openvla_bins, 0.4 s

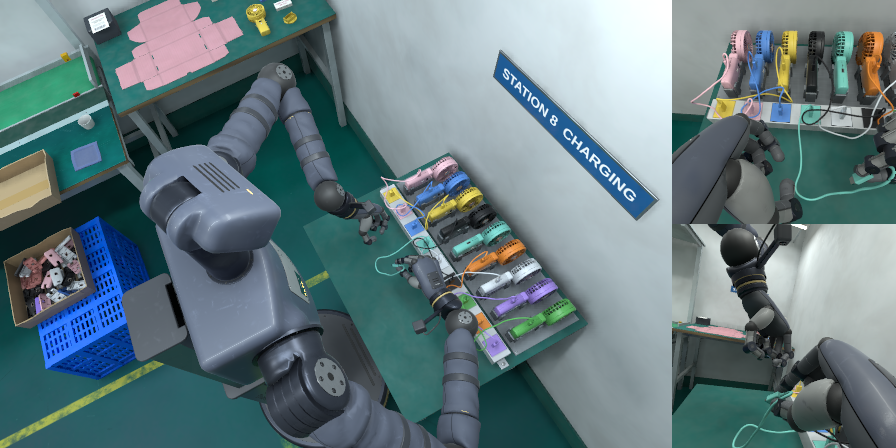R 167 110 1127, -49 -12 86, -12 -97 -20, 0, tips 14 39 124, 16 56 126, 7 45 62, -10 42 56, -22 42 51. L 114 39 1167, 27 82 51, -63 55 -55, 11, tips 18 -29 106, 18 -65 108, 6 -44 74, -10 -40 66, -21 -39 60. Base. Camera 1224, -14 -45 -88

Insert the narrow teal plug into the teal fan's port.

175 101 122 102 172 101 0 128 128 128 128 128 128 128 128 128 128 128 128 128 128 128 128 128 128 128 128 128 28 128 128 128 128 128 128 128 128 128 128 128 128 128 128 128 128 128 128
